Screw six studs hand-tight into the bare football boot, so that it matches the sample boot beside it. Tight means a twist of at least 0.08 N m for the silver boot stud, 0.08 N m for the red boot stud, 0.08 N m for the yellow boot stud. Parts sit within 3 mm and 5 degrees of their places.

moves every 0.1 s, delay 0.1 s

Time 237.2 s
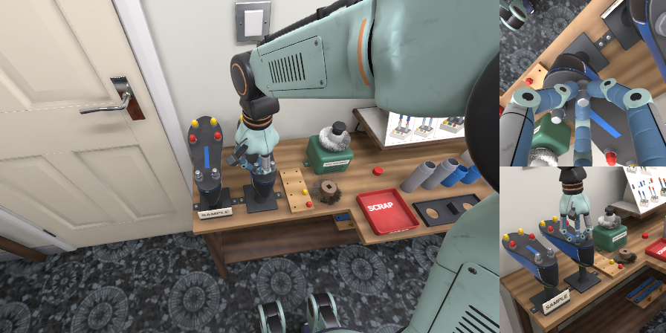C551 R503611338500600500464500593012t500486646i513507646m488507646e541511270 E491552

R500499501500513500500
R500499500
hold
Rt500508497i490496495m510493495
R500500500500498500500t500503499i497498499m503498499
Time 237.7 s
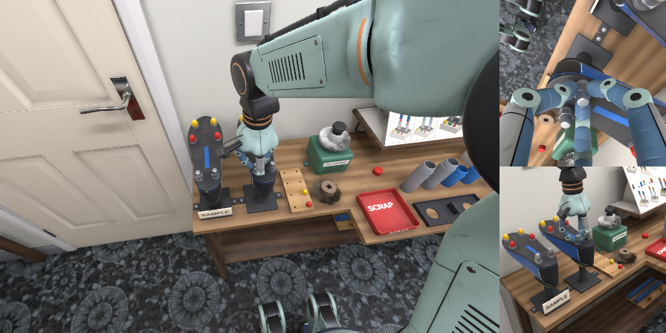C551 R503611338500600500484500599012t500486646i513506646m488507646e541511270 E491552

R500500500500497500500t500499500i501500500m499501500
R500500500500494500500t500497500i503501500m498502500
R500500500500487500500t500496499i504502499m497502499
R500499500500469500500i503502500
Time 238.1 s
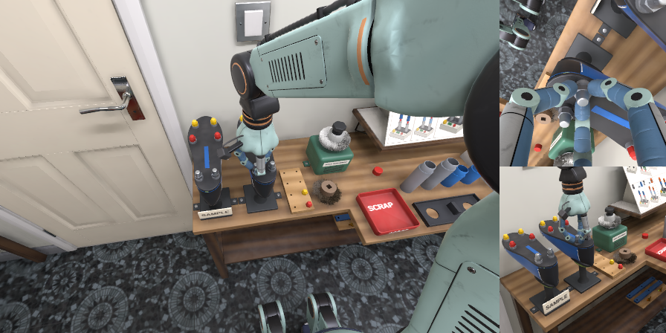C551 R503611338500600500479500598016t500484647i514507646m486508647e541511270 E491552

R500499500500452500500t500498500m497502500
R500499500500445500500
R500500500499442500500
R500500500499442500500t500499500
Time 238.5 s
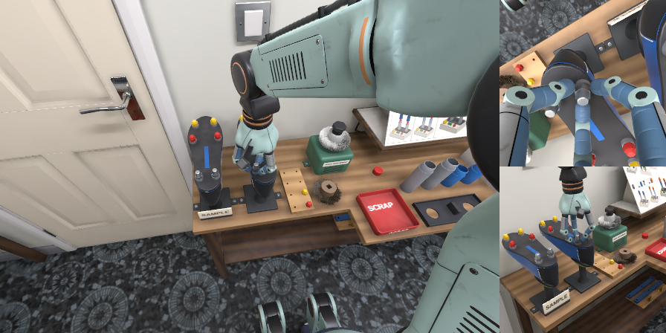C551 R503610338500600500426500567022t500481646i517509646m484510646e542511270 E491552

R500500500500442500500i500501500
R500500500500442500500
R500500500500442499500
R500500500500442499500
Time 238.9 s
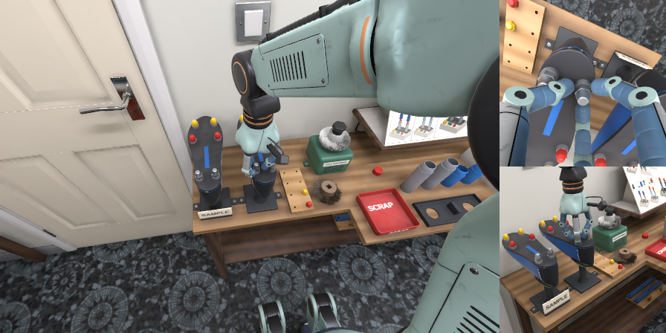C551 R503610339500600500401500487023t500480646i517510646m483510647e542511270 E491552

R500500500500442500500
R500500500499443500500
R500500500500443500500
R500501500500442500500
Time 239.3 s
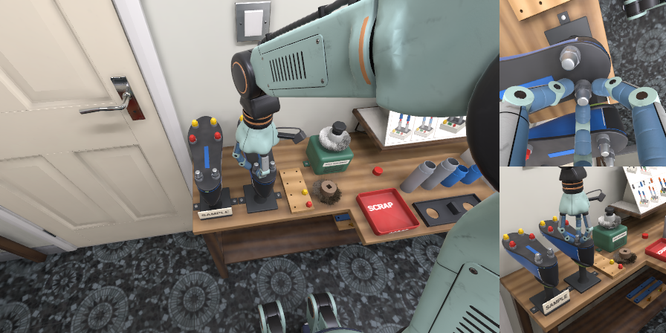C551 R503610339500600500446500416023t500480646i517510646m483510647e541511270 E491552

R500501500500446500500
R500501500500466500500
R500500500500489500500
R500500500500498500500
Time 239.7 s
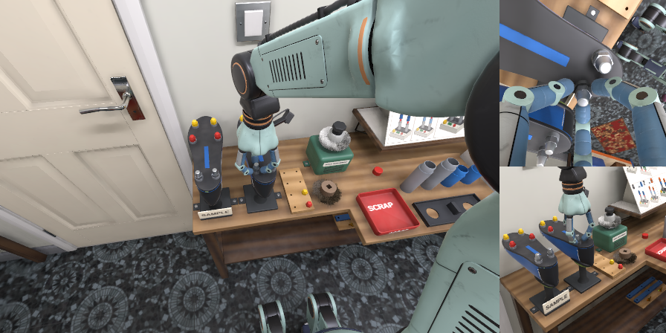C551 R503611339500600500515500401023t500480646i517510646m483510647e542511270 E491552

hold
hold
Rt500504500i496498500m504497500
hold
R500500500500501500500t500504500i496497500m504497500
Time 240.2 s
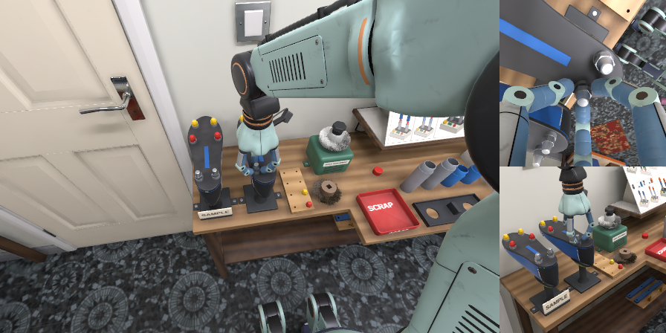C551 R503611339500600500517500401023t500481646i516510646m483510647e541511270 E491552

Rt500504500i496497500m505497500
R500500500500502500500t500504500i498499500m501500500
R500500500500508500500t500501500m502499499
R500500500500528500500t500504498i494496496m507496496
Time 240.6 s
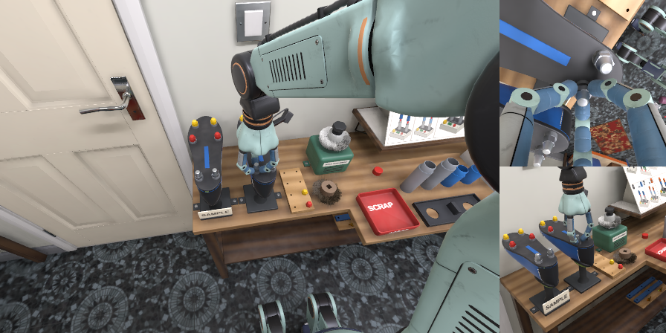C551 R503611339500600500515500401015t500485647i513508647m487508648e542511270 E491552

R500500500500548500500t500508496i488493493m512492493
R500500500500557500500t500510494i485492491m515491491
R500500500500558500500i486493492
R500500500500559500500
